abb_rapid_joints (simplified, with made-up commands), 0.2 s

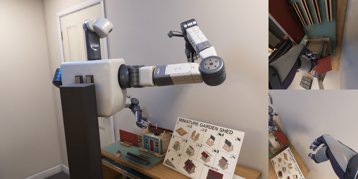R joints 86 96 -40 121 99 -96 27, 363 -424 588, 0 0 -100, 100 0 0, 14, tips 15 32 124, 23 61 126, 6 61 125, -10 40 66, -21 39 59. L joints 58 1 -69 36 103 -84 121, 545 -98 156, -22 -95 -22, 49 -31 81, 0, tips 14 -39 124, 24 -52 125, 5 -54 125, -10 -43 56, -22 -42 51. Torso joints 921. Base. Camera -943 -630 668, 91 39 -15, 38 -92 -7
T_ROB_R: MoveAbsJ [86.1,96.3,-39.8,120.6,98.5,-96.0,27.0], v10, fine, tool0;
T_ROB_R: g_MoveTo 14.1;
T_ROB_R: Set_thumb [15.0,32.3,124.4];
T_ROB_R: Set_index [23.3,61.4,125.6];
T_ROB_R: Set_middle [6.0,61.3,125.4];
T_ROB_R: Set_ring [-10.2,40.3,65.5];
T_ROB_R: Set_little [-21.3,39.2,59.4];
T_ROB_L: MoveAbsJ [58.0,0.9,-69.3,35.9,103.5,-84.3,121.2], v10, fine, tool0;
T_ROB_L: g_MoveTo 0.0;
T_ROB_L: Set_thumb [14.0,-38.5,123.9];
T_ROB_L: Set_index [24.1,-52.4,125.2];
T_ROB_L: Set_middle [4.8,-53.5,125.1];
T_ROB_L: Set_ring [-10.4,-43.3,55.7];
T_ROB_L: Set_little [-22.4,-42.1,50.7];
Set_torso [920.9];
Set_base [0.0,0.0,0.0];

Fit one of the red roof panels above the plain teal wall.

T_ROB_R: MoveAbsJ [86.1,96.3,-39.8,120.7,98.5,-95.9,27.0], v10, fine, tool0;
T_ROB_R: g_MoveTo 14.4;
T_ROB_R: Set_thumb [15.2,32.1,124.5];
T_ROB_R: Set_index [23.3,62.1,125.7];
T_ROB_R: Set_middle [6.0,61.9,125.3];
T_ROB_R: Set_ring [-10.3,40.3,65.3];
T_ROB_R: Set_little [-21.6,39.2,58.7];
T_ROB_L: MoveAbsJ [57.5,1.0,-69.0,36.0,103.7,-83.9,121.2], v20, fine, tool0;
T_ROB_L: Set_thumb [16.9,-59.6,115.1];
T_ROB_L: Set_index [21.0,-40.4,120.2];
T_ROB_L: Set_middle [4.9,-43.0,119.5];
T_ROB_L: Set_ring [-10.7,-42.7,56.2];
T_ROB_L: Set_little [-22.0,-42.1,50.6];
